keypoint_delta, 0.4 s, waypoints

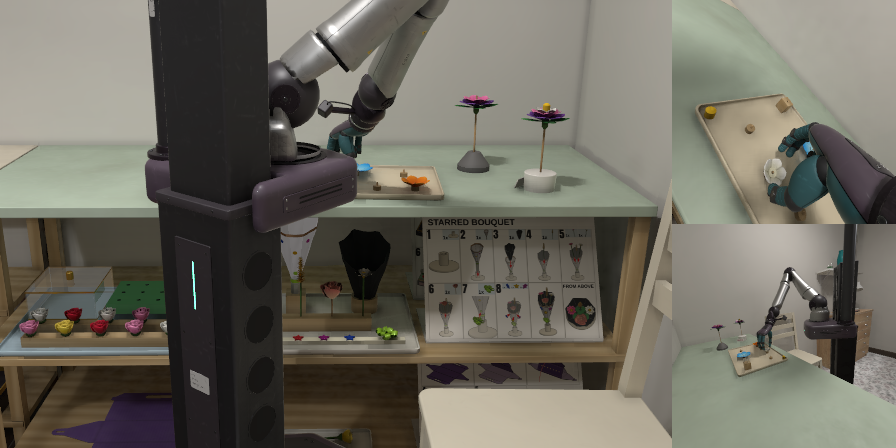R 14 414 1617, -4 100 8, -42 -9 90, 48, tips 15 16 124, 24 79 126, 6 79 125, -10 40 66, -21 39 60. Base. Camera 1243, 0 31 95, 100 -1 0

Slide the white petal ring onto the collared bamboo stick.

R499516499503500498499499506t500499500i500500500m500499500r500500500l500500500 B499500500
